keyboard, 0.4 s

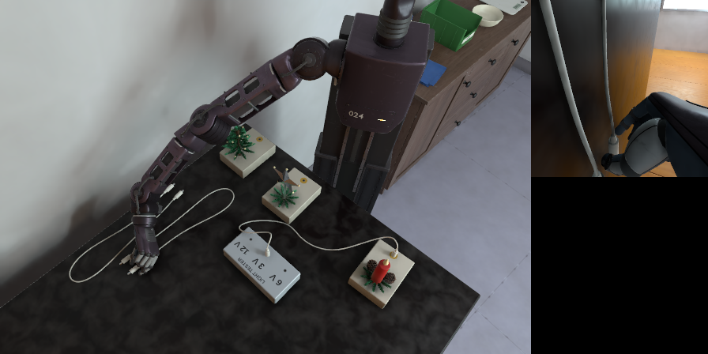R -353 1062 442, -55 63 -55, 70 -1 -71, 16, tips 11 20 104, 12 59 106, 6 37 62, -8 34 55, -18 33 50. Base. Camera 2071, 0 82 57, 100 0 0

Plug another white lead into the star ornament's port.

> x11 thumb 0 8 0 index 0 -10 -1
